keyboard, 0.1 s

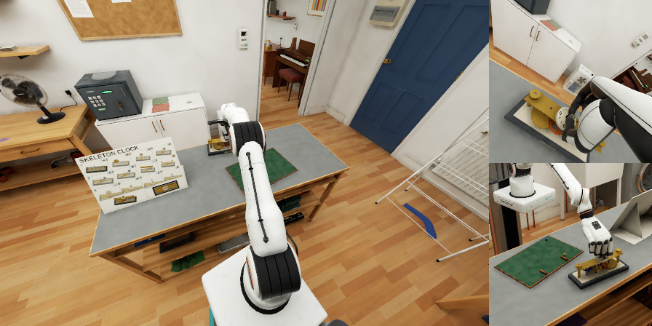R -132 684 913, 1 100 0, -28 0 96, 0, tips 24 50 155, 26 80 157, 9 64 89, -14 60 79, -31 60 72. Camera 783, 0 72 70, 100 0 0

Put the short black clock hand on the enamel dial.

> z8 thumb 0 -4 0 index 0 8 0 middle 0 -1 5 ring 0 -2 3 little 0 -1 2
